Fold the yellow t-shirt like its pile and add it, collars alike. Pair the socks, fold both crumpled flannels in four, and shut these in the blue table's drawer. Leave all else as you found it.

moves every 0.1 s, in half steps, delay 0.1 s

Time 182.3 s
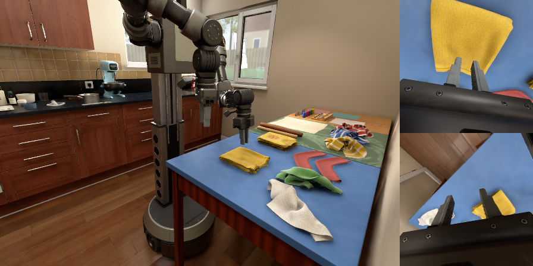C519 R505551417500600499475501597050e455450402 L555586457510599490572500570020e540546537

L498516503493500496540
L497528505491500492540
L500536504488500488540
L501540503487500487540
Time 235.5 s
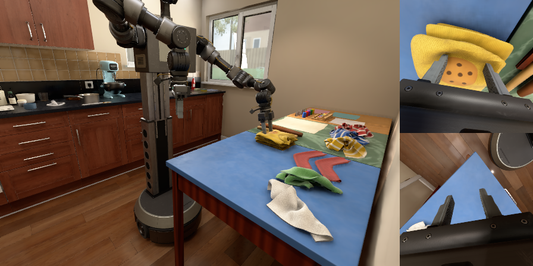C519 R479551444500600500476500597050e429450429 L607595525518596481572500569084e574520596

hold
hold
hold
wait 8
L501490503
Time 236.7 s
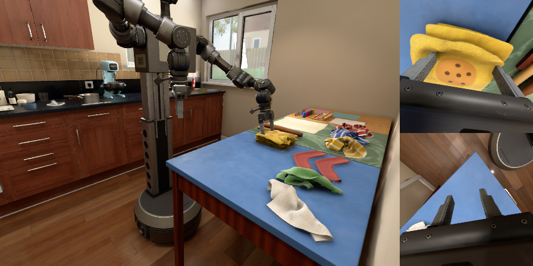C519 R479551444500600500476500597050e429450429 L607595525518596481572500569110e574520596

L500474504
L500456504502500501500
L499444502
L504444498498500499500
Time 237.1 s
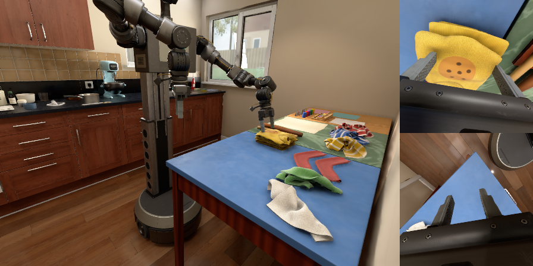C519 R479551444500600500476500597050e429450429 L607588526518597482572500569110e576517597

L511450490496498495500
L521458477492500493500
L532462463491500492500
L538470457492500493500
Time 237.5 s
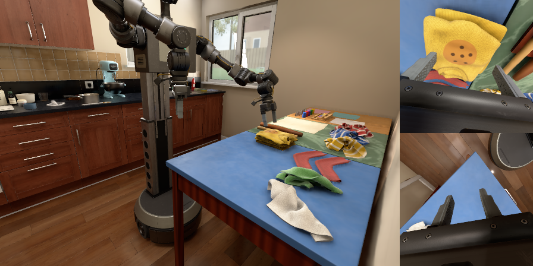C519 R479551444500600500476500597050e429450429 L611579522522595477572500570110e577514596

L538480457494500494500
L534486462494500494500
L525492471496500495500
L514494485498500496500
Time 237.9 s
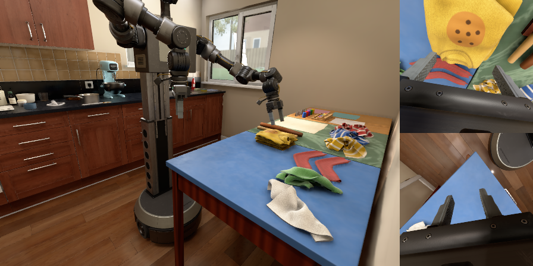C519 R479551444500600500476500597050e429450429 L617576514525593474572500570110e578512590

hold
hold
hold
hold
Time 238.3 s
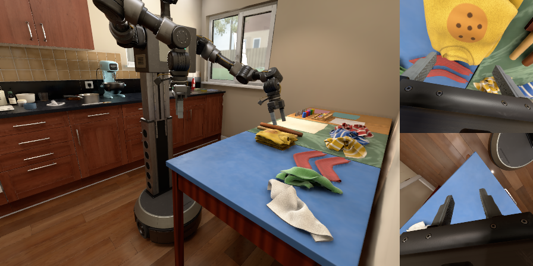C519 R479551444500600500476500597050e429450429 L618576514526593474572500570110e578511590

B500500505
B500500519
R502500501 L501500503 B500500538
L503502507 B500500552
R506498506 B500500557
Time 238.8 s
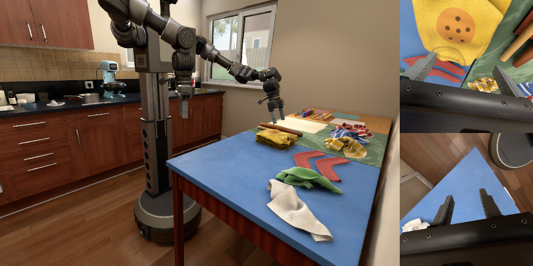C519 R488551447500600500468500595050e443450429 L622575527528593476566499575110e576511603

R504498505 L503502507 B500500554
B500500542
L496496495 B500500523
R494500494 B503500507
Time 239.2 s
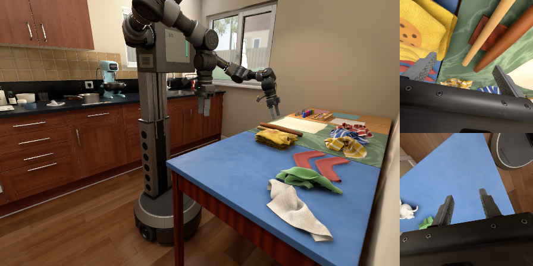C519 R508551457499600499455500589050e462450431 L628576555531593479555500583110e572512621

R492502493 L496498491 B512500500
B524500499
R507504497 B536500500
B547500500
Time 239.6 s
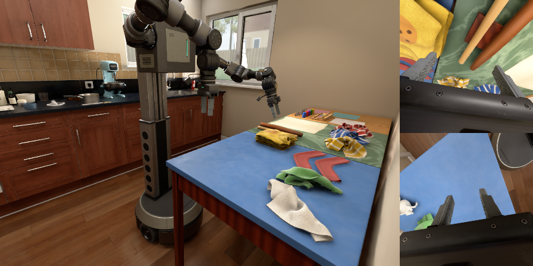C519 R511550453500600499455501589050e470450425 L632575551532593480555500584110e579512615

B554500500
B559500500
B562500501
B561500501
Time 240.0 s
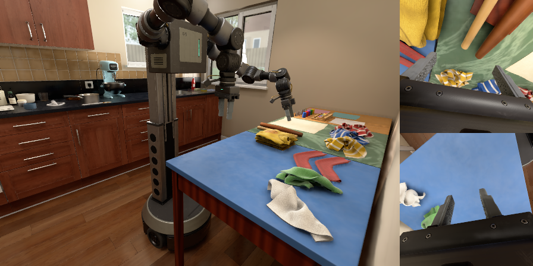C519 R533551440500600500455500589050e490450412 L653576538531593480555500584110e600511602

B558500501
B552500501
B544500501
L496496502 B534500501
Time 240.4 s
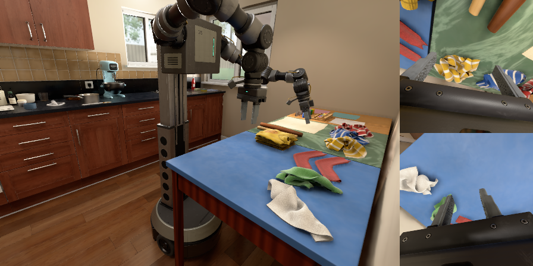C519 R553551426500600500455500589050e509450399 L673576525531593480554500584110e618511590

B522500500
B510500500
hold
hold
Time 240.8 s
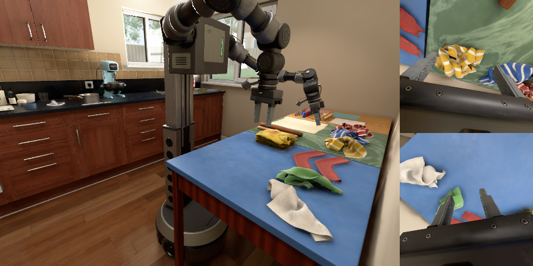C519 R560551422499600500454500589050e514450396 L680576520531593480554500584110e623511586

hold
hold
hold
hold
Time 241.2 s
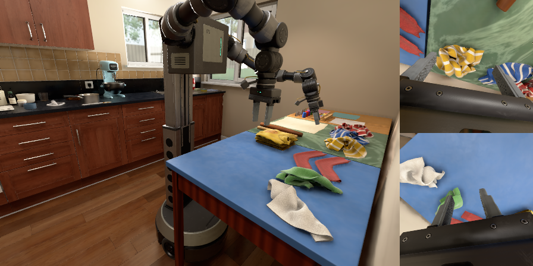C519 R559551423500600500454500589050e514450396 L679576521531593480554500584110e623511587

hold
hold
hold
hold
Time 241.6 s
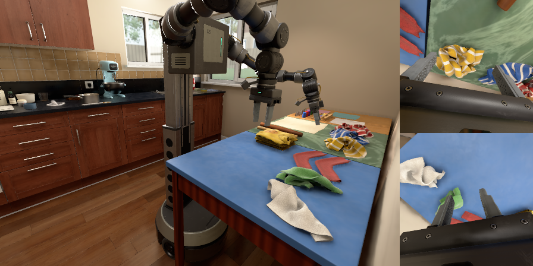C519 R559551423500600500454500589050e514450396 L679576521531593480554500584110e623511587

Re497502501 Le503506499
Re496504500 Le504510500
R500498500e496506500 L500498500e504514500
Re495506501 Le505514499
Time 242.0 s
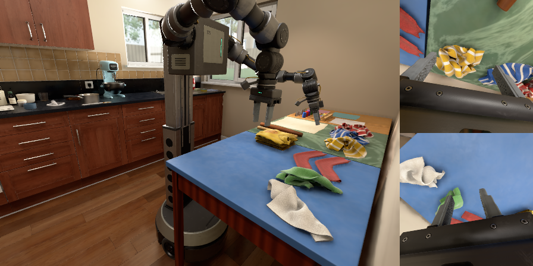C519 R559551422500600500454500589050e514451396 L679576521531593480554500584110e624513587

Re493508500 Le507518500
Re492510502 Le508520498
Re490512501 L500498500e508520498
R500498500e490512501 Le509522496
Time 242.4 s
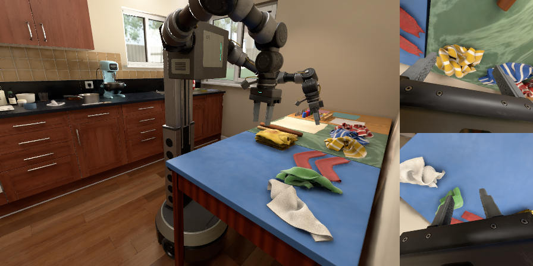C519 R559551422500600500455500589050e512453397 L679576521531593480554500584110e625517586

Re489514503 Le510522495
Re489514503 Le510524495
Re489516503 Le515514498
Re488516504 Le520498505
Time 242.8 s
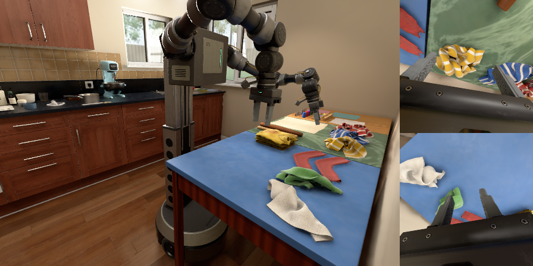C519 R559551422500600500454500589050e510456397 L679575521531593480554500584110e627521586

Re490516505 Le524486510
Re490516505 Le523482512
Re490516505 Le520484510
Re490518505 Le516486508
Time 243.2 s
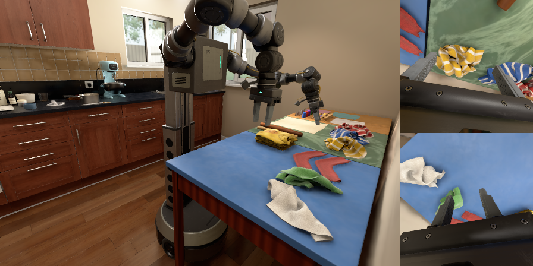C519 R559551422500600500454500589050e508459398 L679576521531593480554500584110e632519588

Re490516505 Le515490507
Re490518505 Le512494503
Re490516508 Le511496502
R500502500e490518508 L500500500e509500501
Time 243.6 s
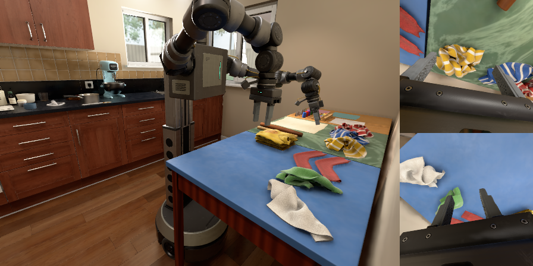C519 R559551422500600500454500589050e506462399 L679575521531593480554500584110e634517589

Re491514506 Le506500501
Re494512506 Le504500500
L500500500
R497502501e496508502 Le502500501
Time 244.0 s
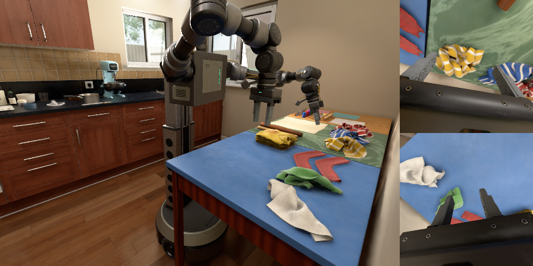C519 R560551422500600500454500589050e505465400 L679576521531593480554500584110e635517589

hold
hold
hold
hold
